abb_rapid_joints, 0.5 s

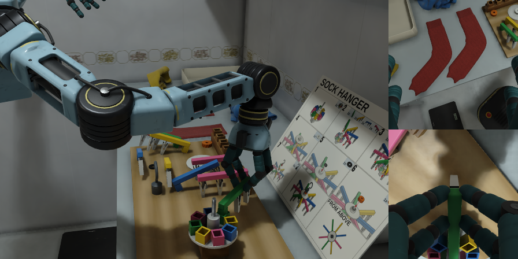R joints 29 66 -20 78 -116 102 -115, 428 -535 901, -12 -5 -99, 38 -93 0, 7, tips 19 -10 130, 19 13 131, -19 13 131, -19 -11 130. L joints 62 69 -17 138 -82 91 -69, 386 182 1204, 55 -41 -73, -67 -73 -9, 112, tips 19 66 131, 19 -66 131, -19 -66 131, -19 66 131. Torso joints 705. Base. Camera -55 -1053 1339, 51 75 -41, 83 -56 0
T_ROB_R: MoveAbsJ [28.9,66.2,-20.4,78.3,-115.7,102.5,-115.4], vmax, fine, tool0;
T_ROB_R: g_MoveTo 6.9;
T_ROB_R: Set_thumb [18.6,-9.9,129.8];
T_ROB_R: Set_index [18.6,13.1,131.0];
T_ROB_R: Set_middle [-18.6,12.5,131.0];
T_ROB_R: Set_ring [-18.6,-10.6,130.3];
T_ROB_L: MoveAbsJ [62.5,69.1,-16.7,138.0,-81.7,90.8,-69.2], vmax, fine, tool0;
T_ROB_L: g_MoveTo 111.7;
T_ROB_L: Set_thumb [18.6,66.1,131.0];
T_ROB_L: Set_index [18.6,-66.2,131.0];
T_ROB_L: Set_middle [-18.6,-66.2,131.0];
T_ROB_L: Set_ring [-18.6,66.2,131.0];
Set_torso [705.3];
Set_base [0.0,0.0,0.0];

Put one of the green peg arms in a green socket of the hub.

T_ROB_R: MoveAbsJ [27.9,65.6,-21.1,77.4,-116.2,100.6,-115.6], vmax, fine, tool0;
T_ROB_R: g_MoveTo 0.0;
T_ROB_R: Set_thumb [18.6,14.1,115.8];
T_ROB_R: Set_index [18.6,-28.9,98.0];
T_ROB_R: Set_middle [-18.6,-28.5,98.0];
T_ROB_R: Set_ring [-18.6,26.4,102.3];
T_ROB_L: MoveAbsJ [62.6,69.0,-16.8,138.0,-81.7,90.9,-69.1], vmax, fine, tool0;
